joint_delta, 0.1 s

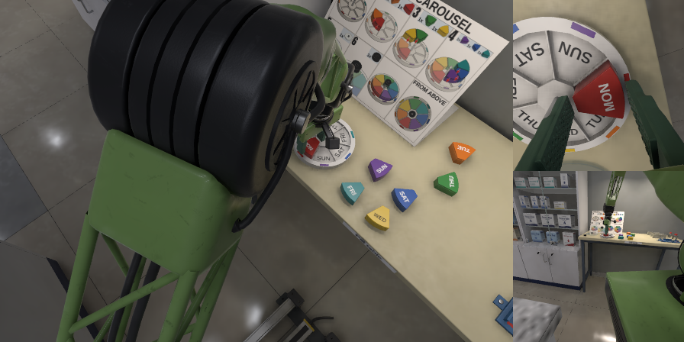R joints -5 46 95 1 39 118, 910 77 840, 0 1 -100, -92 39 0, 54. Torso joints 580. Base. Camera 469 -68 1596, 36 26 -90, 53 -84 -3

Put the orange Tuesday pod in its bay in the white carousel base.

R501475485498543501500 B500500500
